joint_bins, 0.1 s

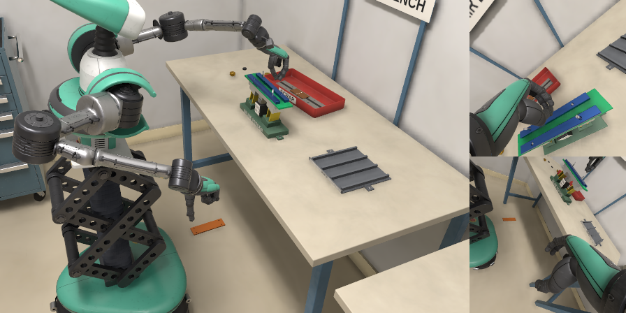R joints 82 148 -94 131 130 -55 -75, 187 -444 912, 0 -1 -100, 76 65 0, 66, tips 15 6 124, 24 87 126, 6 87 126, -10 40 66, -21 39 60. L joints 106 9 -83 66 63 -80 58, 641 -38 1058, 1 -1 -100, -100 0 -1, 0, tips 16 -44 121, 23 -56 124, 6 -53 123, -10 -41 58, -22 -41 52. Torso joints 231. Base. Camera -110 -1314 1750, 34 74 -58, 91 -40 2

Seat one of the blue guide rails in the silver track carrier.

128 128 128 128 128 128 128 175 128 128 128 128 128 128 128 128 128 128 128 128 128 128 128 128 128 128 128 128 128 128 0 128 127 128 128 128 128 128 128 128 128 128 128 128 128 128 128 128 128 128
